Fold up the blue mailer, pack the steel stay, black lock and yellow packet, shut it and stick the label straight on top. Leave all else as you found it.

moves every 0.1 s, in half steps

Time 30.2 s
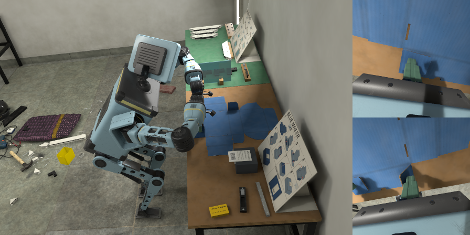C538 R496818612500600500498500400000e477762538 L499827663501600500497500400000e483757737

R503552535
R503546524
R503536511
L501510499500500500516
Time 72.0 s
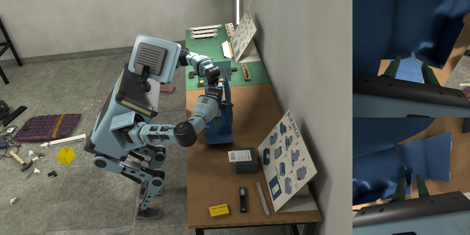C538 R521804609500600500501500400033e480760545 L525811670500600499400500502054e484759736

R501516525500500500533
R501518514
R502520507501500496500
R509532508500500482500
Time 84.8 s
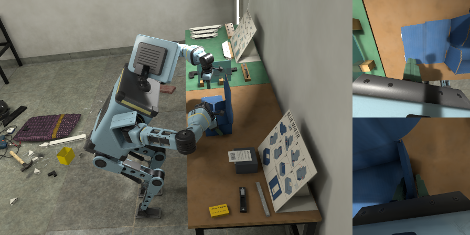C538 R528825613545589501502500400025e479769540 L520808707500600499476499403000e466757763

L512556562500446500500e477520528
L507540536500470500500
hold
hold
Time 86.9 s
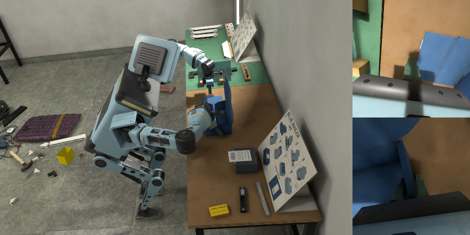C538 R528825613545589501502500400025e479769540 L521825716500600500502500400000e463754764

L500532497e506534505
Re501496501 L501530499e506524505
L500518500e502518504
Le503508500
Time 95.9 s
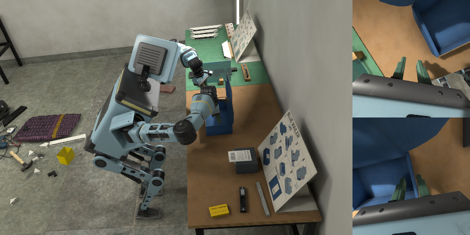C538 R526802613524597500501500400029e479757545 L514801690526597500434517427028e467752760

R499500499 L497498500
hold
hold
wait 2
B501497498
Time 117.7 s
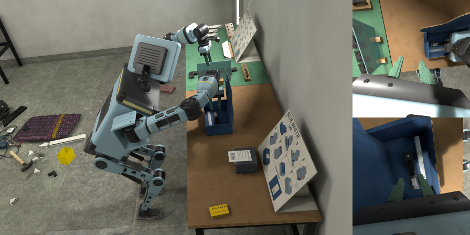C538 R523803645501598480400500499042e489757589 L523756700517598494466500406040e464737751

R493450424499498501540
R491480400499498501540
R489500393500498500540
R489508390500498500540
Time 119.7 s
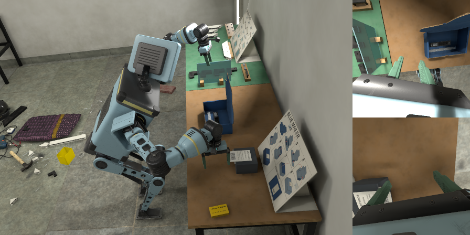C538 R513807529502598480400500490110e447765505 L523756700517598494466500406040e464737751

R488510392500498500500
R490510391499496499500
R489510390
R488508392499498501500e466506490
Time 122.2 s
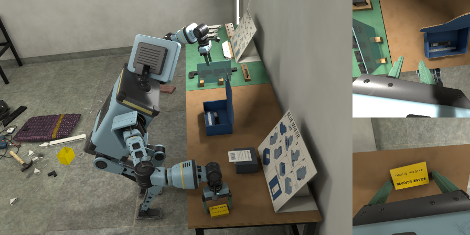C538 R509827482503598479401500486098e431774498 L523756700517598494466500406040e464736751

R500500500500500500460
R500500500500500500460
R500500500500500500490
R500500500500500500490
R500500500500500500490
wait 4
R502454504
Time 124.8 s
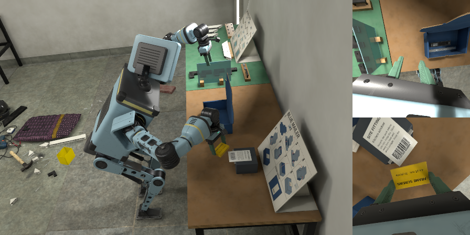C538 R520805562516598486438500422084e459761514 L523756700517598494466500406040e464737751

R515492611500472500500e556480554
R515490611501470499500e555478561
R517490610501470499500
R517490610501472501500
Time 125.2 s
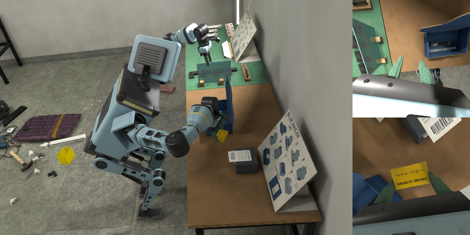C538 R523803586519598490456500410084e471757527 L523756700517598494466500406040e464737751

R515490611501472501500
R514490610500470500500
R514492610501470499500e539486579
R515492611501470499500
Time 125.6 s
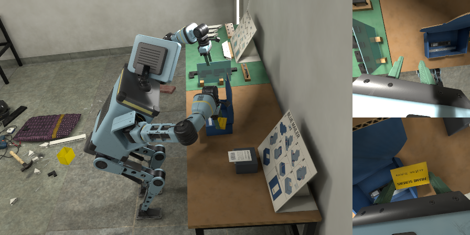C538 R526801610520598495477500403084e481755544 L523756700517598494466500406040e464737751

R515490611501470499500
R514492610500470500500
R514492601499474499500
R509494565500484497500
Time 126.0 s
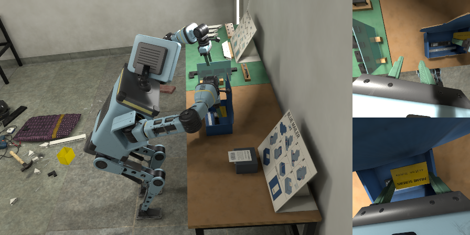C538 R529799634520598499498499400084e487754564 L523756700517598494466500406040e464736751

R502496521501494499500
hold
hold
hold
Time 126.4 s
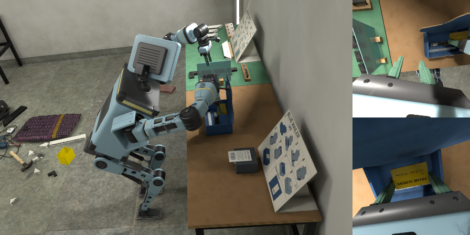C538 R529799636521598500501500400084e488754566 L523756700517598494466500406040e464736751

hold
R506538497500502500500
R514574494
R517590494500502500500
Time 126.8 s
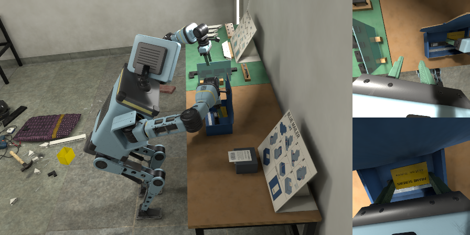C538 R530807636521598500500500400084e489758565 L523756700517598494466500406040e464736751

R514582496e507536498
R508566500
R506550500
R506540500
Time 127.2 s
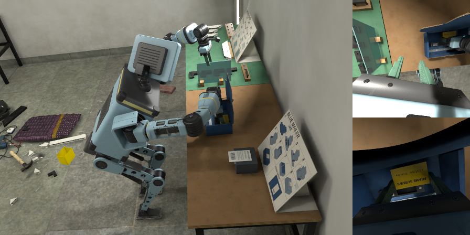C538 R533821635521598500499500400084e490765565 L523756700517598494466500406040e464737751

R506534500500500500511
R503518500
hold
R500500500
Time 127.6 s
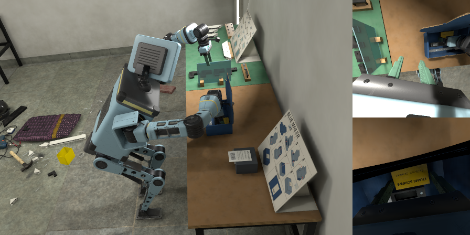C538 R534826635521598500499500400095e490767566 L523756700517598494466500406040e464737751

hold
hold
R500492500
R494458500
R489420501
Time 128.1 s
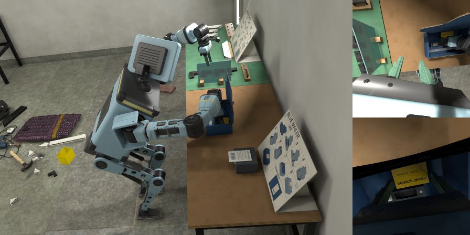C538 R533825635520598500499500400095e490766565 L523756700517598494466500406040e464737751

R484400499
R485400492501500499500
R493412472505498494500
R499426448509496490505 L503500494
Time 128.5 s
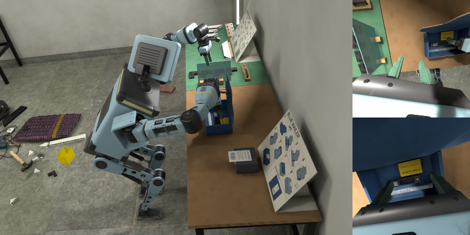C538 R530802633523597502500502400095e487756561 L523756700517598494466500406040e464737751

R505446426513494485500e467482408 L517494464500492497500e513486471
R510466415515492481500 L529488432498486496500e524476444
R515474406516492479500 L535486416498482496500e529472426
R515478406517492481500 L538488416500482494500
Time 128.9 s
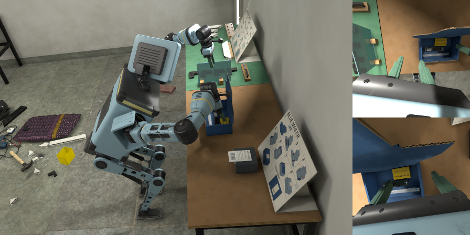C538 R533793615535592514506512401100e479755540 L528754688519598495474500403040e468733741

R514478407517492481500 L538486419500482494500
R512476406516492479500 L537488417500482494500
R512476406516492479500 L537488417498482493500
R512476406517492481500 L537488417498482493500
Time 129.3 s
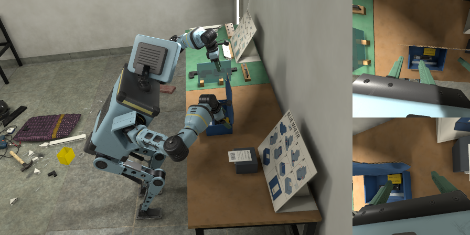C538 R536788595547584528515523404100e466762520 L537752671524597498488500401040e474730722

R512474409517492481500 L538486419498482493500
R511478413515494481500e432520447 L536488425500484494500e503494392
R507486444509496487500 L522492452500490497500
R502494480 L508496483500496497500
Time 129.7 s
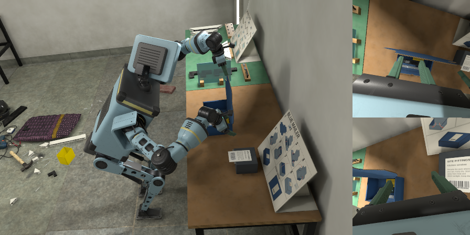C538 R538783578556573539523531408100e452766508 L543749655527596500499500400040e475729701

hold
hold
L504512498499500499500
R500500500 L510524498
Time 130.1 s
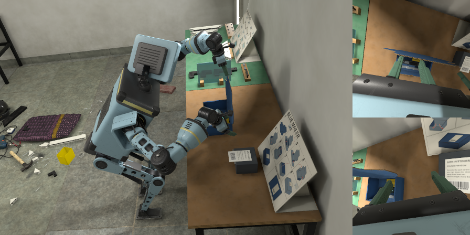C538 R538783578556573539524531408100e452766508 L544750655528596500500500400040e476729702

L511530502500498500500
L506528503
L476524500500500497500
L443522500
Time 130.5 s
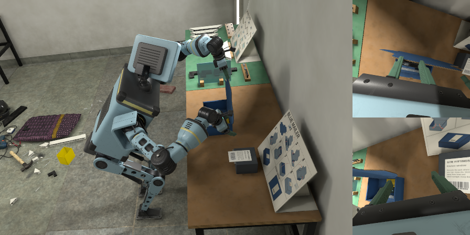C538 R538783578556573539523531408100e452766508 L544755656529596500501500400040e477731707

L429532501500500494500
L432544501501500493500e501516571
L443556500501502493500e511536559
L457566499500502492500e512538549
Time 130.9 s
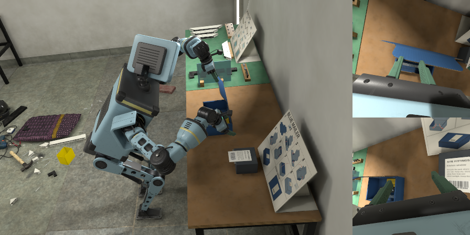C538 R537783578556573539524531408100e452766508 L529760656536593500501500400040e476732721

L473568500500502492500e507528536
L482560500499502489500e507528531
L490556499499500489500e514538523
L500554500499500489500e516540515
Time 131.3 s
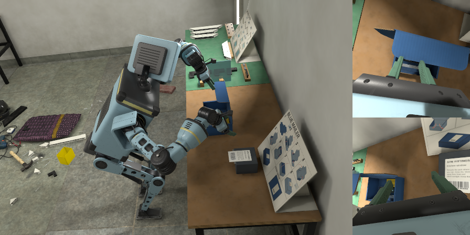C538 R538783578556573539524531408100e452766508 L524772656545590500500500400041e478739728

L508548500499500489500
L514538499500500492500
L511504499500500500500
L506464500500500508519
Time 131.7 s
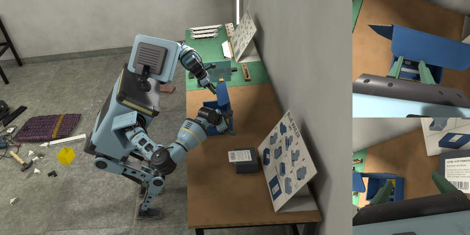C538 R538783578556573539523531408100e452766508 L526779656550587500501500400040e479743729

L511432499499500513500
L524418500499500516540
L517426526501500514540e488472489
L493446564500500508530e476478538
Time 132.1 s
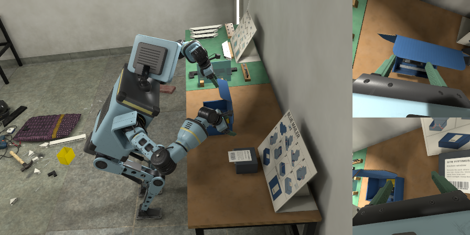C538 R538783578556573539523531408100e452766508 L529765656541591500501500400077e478737725

L472478572494502500500
L466514553490506493500
L485540549487510491500
L516546566484510488500
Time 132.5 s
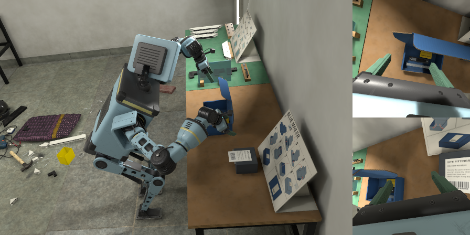C538 R538783578556573539524531408100e452766508 L524764670543590493496494400100e473741742

L535548586480510487500
L539548592480512487500e455570597
L537546590481512485500e445566591
L537544587481510485500e444562576
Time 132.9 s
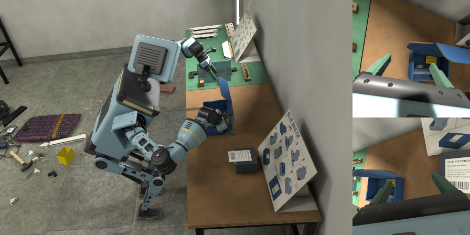C538 R538783578556573539524531408100e452767508 L532774689550583476486480403100e464756762

L538544589480510487500e441560568
L538544589480512487500
L529534567485508489500
L513514531
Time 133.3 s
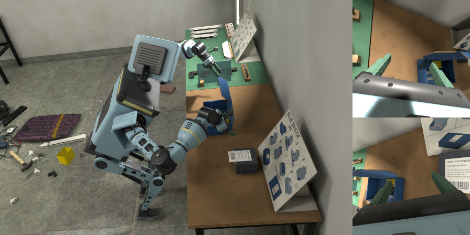C538 R538783578556573539524531408100e452767508 L539783707555574461477469408100e452768774

hold
hold
hold
hold
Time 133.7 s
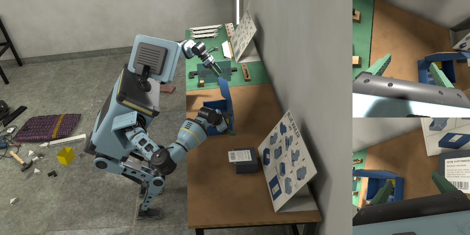C538 R538783578556573539523531408100e452766508 L539783707555574461477469408100e452768775

R534510510 L532510491
R566520519 L561520483
R574526532 L568526473
R559520540500498500500 L555520466
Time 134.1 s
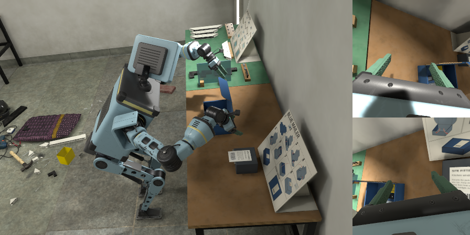C538 R549786582555574539524531408100e461767514 L549787704555574461477469408100e459769769

R527510533 L527508470
R500502518 L499504480e504496496
R472500510 L471500490e486496512
R454502507e475494480 L452500494e473500524
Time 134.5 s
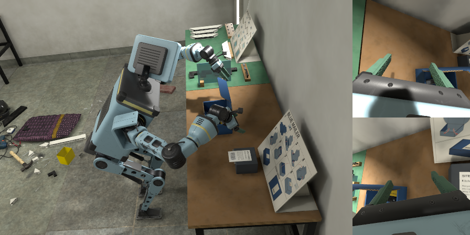C538 R550788587555573540524531408100e463767516 L550788700555574461477469408099e461768767

R448504512 L446504489e476502521
R451504518 L451504483e480500517
R456506525 L458506475e484496512
R462506530 L462506471e493498505
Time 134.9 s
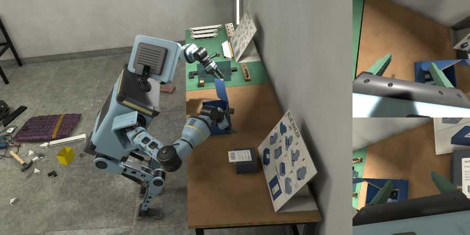C538 R540788589555573539524531408099e459766513 L540789697556573461477469408099e456768771

R469506531 L467506468e500498500
R476504532 L476504467
R482498535 L480500466
R483500536 L483502465
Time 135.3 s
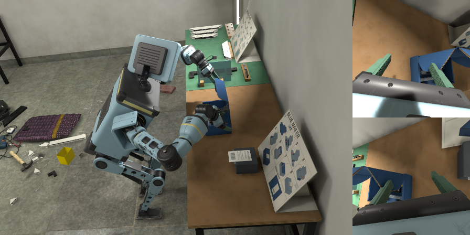C538 R534789596555573539524531408100e460766513 L535790691556574461477469408100e457768771

R489500533 L488502468
R492500530 L493502469
R494502527 L494502473
R495502514 L495502487
